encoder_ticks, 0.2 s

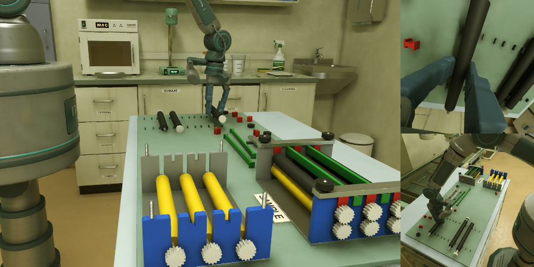R joints -16 59 85 2 40 -73, 611 171 53, -8 1 -100, -100 6 8, 24. Torso joints 283. Base. Camera 296 -905 296, 24 93 -28, 97 -25 1
1868,2718,3020,2075,2498,1218,24,283,0,0,2048

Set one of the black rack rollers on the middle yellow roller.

1908,2658,3091,2071,2489,1182,0,283,0,0,2048
